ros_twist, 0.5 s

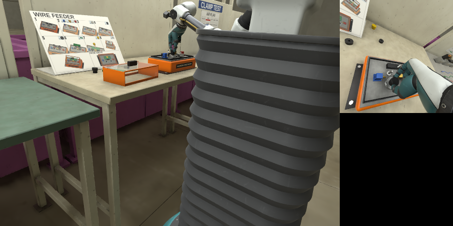R 571 -362 967, 0 1 -100, 88 -48 0, 10, tips 11 29 123, 15 64 125, 7 45 63, -10 43 56, -22 41 51. Base. Camera -158 619 1089, 55 -74 -38, -79 -61 6

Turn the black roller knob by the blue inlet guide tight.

twist: {linear: {x: 0.000, y: 0.000, z: 0.000}, angular: {x: -0.01, y: 0.00, z: -0.19}}
gripper: {position: 0.000}
thumb: {thumb_x: 0.005, thumb_y: 0.002, thumb_z: 0.000}
index: {index_x: 0.000, index_y: 0.000, index_z: 0.000}
middle: {middle_x: 0.000, middle_y: 0.000, middle_z: 0.000}
ring: {ring_x: 0.000, ring_y: 0.000, ring_z: 0.000}
little: {little_x: 0.000, little_y: 0.000, little_z: 0.000}
cmd_vel: {linear: {x: 0.000, y: 0.000}, angular: {z: 0.000}}
